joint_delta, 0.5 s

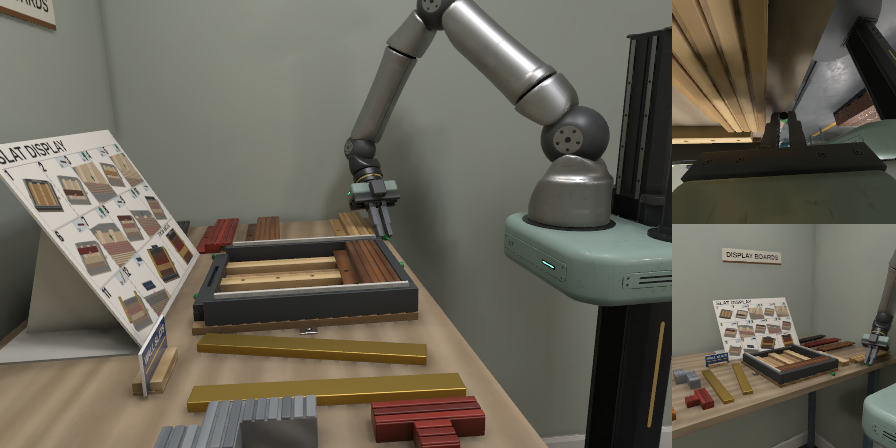R joints 43 40 1 113 24 62 -161, 366 -180 867, -12 61 -79, -98 -20 0, 11. Torso joints 526. Base. Camera 598 884 1150, -11 -97 -23, -99 12 -3

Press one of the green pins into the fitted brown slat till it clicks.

R451417484546476441566489
